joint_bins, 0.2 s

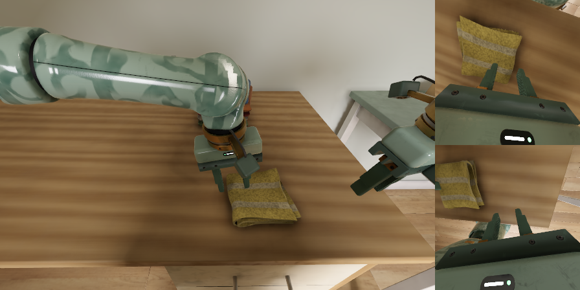R joints 127 70 -84 130 -111 113 10, 452 -261 910, 13 13 -98, 27 -96 -9, 34. L joints 131 12 -102 99 135 -84 111, 500 -34 856, -1 -16 -99, -7 99 -16, 42. Torso joints 125. Base. Head 0 40. Camera 259 0 1162, 77 0 -64, 0 -100 0

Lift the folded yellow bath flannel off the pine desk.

128 128 128 128 128 128 128 78 126 128 127 128 125 130 128 98 128 128 128 128 128 128
